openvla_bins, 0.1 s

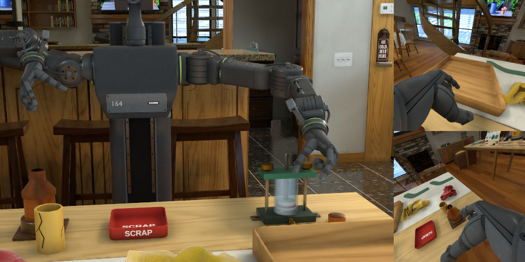R -383 -90 1311, 73 66 -17, -57 45 -69, 81, tips 13 -10 103, 18 89 104, 3 90 105, -11 90 102, -24 88 86. L 248 91 1117, -51 78 -35, -69 -13 72, 37, tips 13 -6 104, 12 -73 105, 5 -37 62, -8 -33 55, -18 -33 50. Base. Camera 447, -1 -98 -19

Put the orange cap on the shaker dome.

128 128 128 128 128 128 255 128 128 128 128 128 128 128 128 128 128 128 128 128 128 128 144 137 139 128 124 128 116 128 128 128 128 128 128 128 128 128 128 128 128 128 128 128 128 128 128
